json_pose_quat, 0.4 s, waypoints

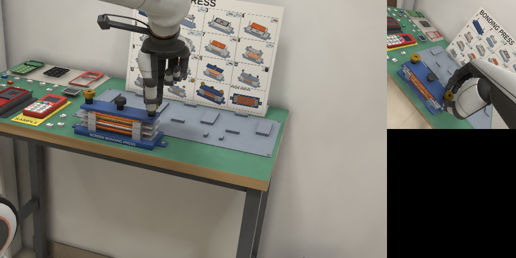R 555 -88 102, -1 -2 -100, 94 33 -1, 27, tips 22 42 176, 33 90 177, 9 92 177, -14 57 93, -30 55 84. Base. Camera -388 -464 523, 87 25 -43, 32 -94 9
{"arm": {"position": [0.555, -0.088, 0.102], "rotation": [0.003, 0.580, 0.815, -0.009], "gripper": 0.027, "thumb": [0.022, 0.042, 0.176], "index": [0.033, 0.090, 0.177], "middle": [0.009, 0.092, 0.177], "ring": [-0.014, 0.057, 0.093], "little": [-0.030, 0.055, 0.084]}, "base": [0.000, 0.000, 0.000]}

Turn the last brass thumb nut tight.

{"arm": {"position": [0.556, -0.088, 0.103], "rotation": [-0.001, 0.326, 0.945, -0.004], "gripper": 0.032, "thumb": [0.022, 0.039, 0.177], "index": [0.033, 0.093, 0.178], "middle": [0.009, 0.093, 0.178], "ring": [-0.014, 0.057, 0.094], "little": [-0.030, 0.055, 0.085]}}
